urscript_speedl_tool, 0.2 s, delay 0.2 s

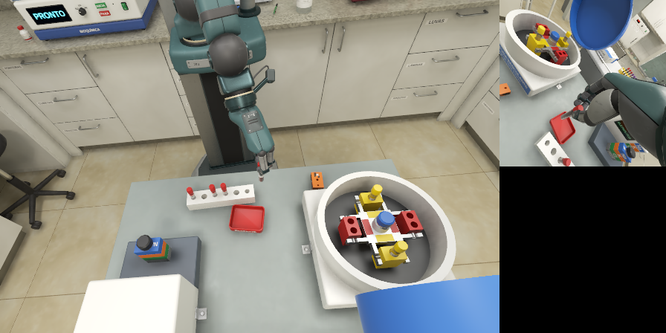R -12 460 351, -2 100 0, 36 1 -93, 9, tips 15 35 124, 24 57 126, 7 59 125. Base. Camera 669, -7 80 60, 100 8 0

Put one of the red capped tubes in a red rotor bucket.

speedl(in_tool([0.143, 0.213, -0.050, -0.02, 0.00, -0.24]), a=5)
rq_move(255)
set_thumb([0.000, 0.000, 0.000])
set_index([0.000, 0.000, 0.000])
set_middle([0.000, 0.000, 0.000])
set_base([0.000, 0.000, 0.00])
